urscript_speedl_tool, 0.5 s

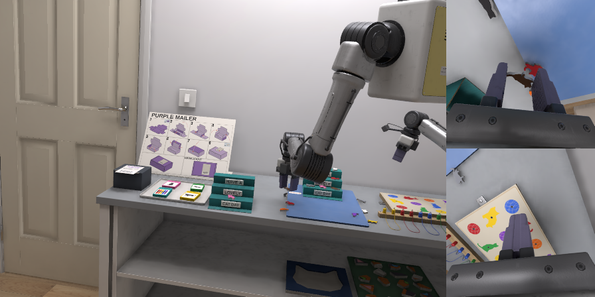R 761 313 1658, -24 96 13, 51 1 86, 0. L 281 421 1492, -1 100 0, 71 0 -70, 37. Base. Camera 1250, 1 19 98, 100 -7 0

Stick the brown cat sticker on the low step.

speedl(in_tool([0.000, 0.000, 0.000, 0.00, 0.00, 0.00]), a=5) # right
rq_move(253) # right
speedl(in_tool([-0.133, 0.018, -0.006, 0.03, -0.03, 1.57]), a=5) # left
rq_move(157) # left
set_base([0.000, 0.000, 0.000])
